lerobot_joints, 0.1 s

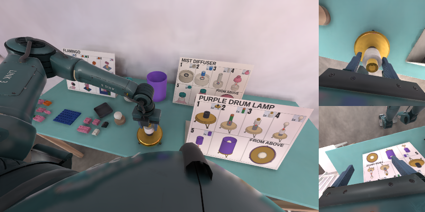R joints 43 94 -13 129 -68 111 -139, 273 -370 355, 0 0 -100, 0 100 0, 110. L joints 95 39 -116 122 -99 68 87, 353 134 116, 0 0 -100, 6 -100 0, 58. Torso joints 428. Base. Head 14 49. Camera 105 19 573, 64 16 -75, 25 -97 0
{"right_j1.pos": 43.0, "right_j2.pos": 94.4, "right_j3.pos": -13.2, "right_j4.pos": 129.0, "right_j5.pos": -67.6, "right_j6.pos": 110.6, "right_j7.pos": -139.1, "right_grip.pos": 100, "left_j1.pos": 95.2, "left_j2.pos": 38.7, "left_j3.pos": -116.2, "left_j4.pos": 121.6, "left_j5.pos": -98.6, "left_j6.pos": 68.3, "left_j7.pos": 87.0, "left_grip.pos": 53, "t1.pos": 427.9, "forward.pos": 0.0, "left.pos": 0.0, "turn_left.pos": 0.0, "pan.pos": 14.2, "tilt.pos": 48.7}

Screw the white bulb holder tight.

{"right_j1.pos": 43.0, "right_j2.pos": 95.7, "right_j3.pos": -14.6, "right_j4.pos": 129.3, "right_j5.pos": -67.7, "right_j6.pos": 108.8, "right_j7.pos": -139.8, "right_grip.pos": 100, "left_j1.pos": 93.8, "left_j2.pos": 39.0, "left_j3.pos": -115.3, "left_j4.pos": 121.3, "left_j5.pos": -99.7, "left_j6.pos": 68.8, "left_j7.pos": 113.9, "left_grip.pos": 53, "t1.pos": 432.0, "forward.pos": -0.1, "left.pos": 0.1, "turn_left.pos": 0.0, "pan.pos": 14.2, "tilt.pos": 48.7}
